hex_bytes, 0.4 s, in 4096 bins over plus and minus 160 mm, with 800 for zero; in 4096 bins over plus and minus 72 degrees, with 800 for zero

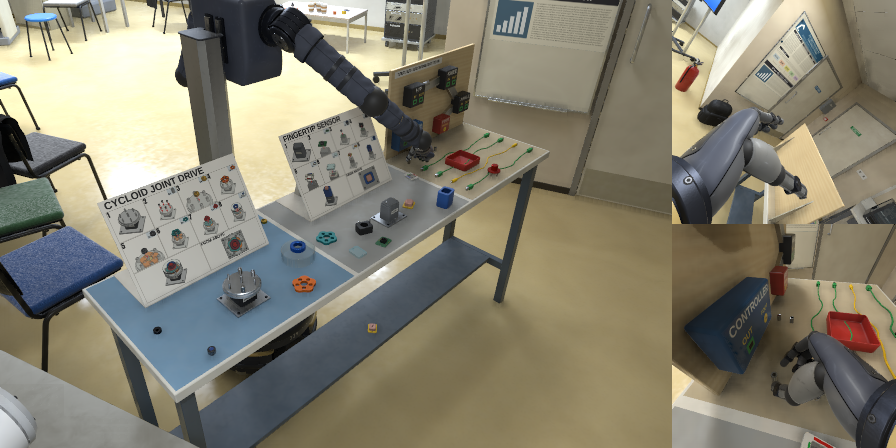R 315 929 1872, -37 81 46, 77 -1 64, 15, tips 15 26 124, 15 68 125, 7 44 74, -10 40 66, -21 39 59. L -132 499 2191, 91 7 -41, -42 6 -91, 96, tips 15 12 123, 21 -106 124, 4 -106 125, -13 -107 122, -28 -104 102. Base. Camera 963, 1 56 83, 100 -1 0

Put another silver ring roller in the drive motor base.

7F78018E5800800800E587F57F480880280580C7F880280C8047FE8157FC80480B800800800800800800000800800800800800800800800800800800800800800800800800800
